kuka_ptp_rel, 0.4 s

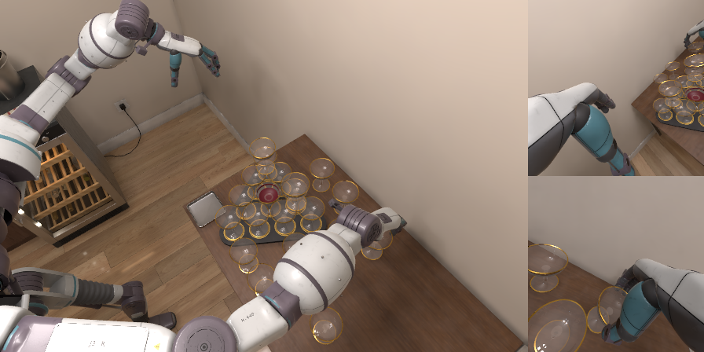R joints 102 25 -92 54 -108 46 -156, 1006 -159 124, 0 0 -100, 98 20 0, 78, tips 22 9 153, 30 108 155, 5 107 155. L joints 62 71 -13 118 70 -91 31, 621 445 406, 0 0 -100, -100 0 0, 119, tips 21 13 152, 30 -130 154, 6 -130 154. Torso joints 494. Camera 644 -530 1123, 8 58 -81, 95 -29 -11

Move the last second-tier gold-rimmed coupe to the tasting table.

R: PTP_REL {A1 -0.15, A2 -0.14, A3 -0.01, A4 -0.30, A5 0.04, A6 -0.17, A7 -0.14}
R: GRIP(63.2)
L: PTP_REL {A1 0.08, A2 -0.07, A3 -0.07, A4 -0.07, A5 -0.04, A6 -0.03, A7 -0.04}
